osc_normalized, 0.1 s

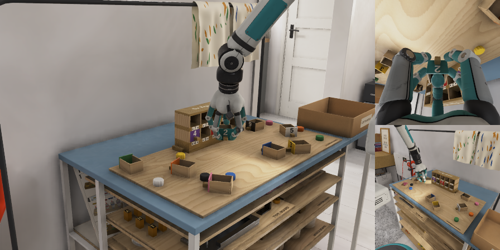R 593 18 117, 14 -24 -96, 90 -37 22, 42, tips 0 -35 146, 33 -10 146, 19 24 148, 13 -17 93, -29 -11 148. Base. Camera 83 1043 487, 51 -80 -30, -84 -54 1

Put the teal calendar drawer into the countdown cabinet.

[0.010, -0.058, 0.019, -0.004, -0.003, 0.214, 0.66, 0.000, 0.000, 0.000, 0.000, 0.000, 0.000, 0.000, 0.000, 0.000, 0.000, 0.000, 0.000, 0.000, 0.000, 0.000, 0.000, 0.000, 0.000]
